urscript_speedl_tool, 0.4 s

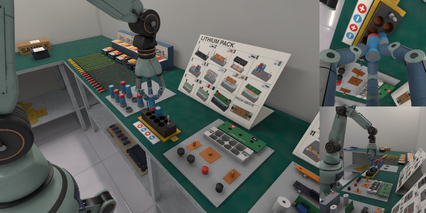R -52 348 581, 0 100 0, 80 0 60, 22, tips 0 -18 147, 16 10 146, -17 10 146. Base. Camera 490, -3 57 82, 100 5 0

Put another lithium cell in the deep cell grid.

speedl(in_tool([0.001, -0.004, 0.063, 0.02, -0.02, 0.00]), a=5)
rq_move(242)
set_thumb([0.000, 0.000, 0.000])
set_index([0.000, 0.000, 0.000])
set_middle([0.000, 0.000, 0.000])
set_base([0.000, 0.000, 0.000])
